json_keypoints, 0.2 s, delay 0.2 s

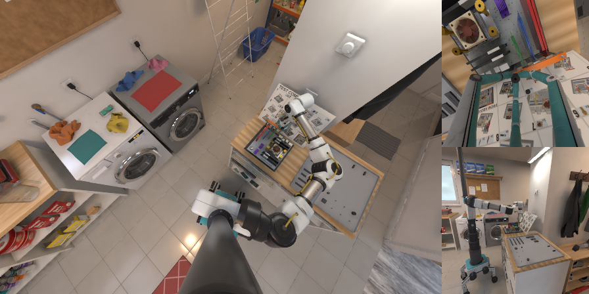R 672 -209 121, 0 0 -100, 96 27 0, 15, tips 0 -13 199, 12 7 199, -12 8 200. Base. Camera 38 15 1063, 33 14 -93, 37 -93 0
{"arm": {"points": [672.0, -208.8, 240.8, 655.4, -213.5, 120.7, 689.1, -203.9, 120.8], "thumb": [0.0, -13.2, 199.1], "index": [11.9, 6.8, 199.0], "middle": [-12.4, 8.4, 199.6]}, "base": [0.0, 0.0, 0.000]}

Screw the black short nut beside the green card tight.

{"arm": {"points": [672.4, -211.1, 241.2, 665.1, -203.9, 121.2, 680.2, -217.8, 121.2], "thumb": [0.0, 0.6, 194.3], "index": [-9.7, 0.1, 190.5], "middle": [6.3, -7.9, 190.7]}, "base": [0.0, -0.1, 0.000]}
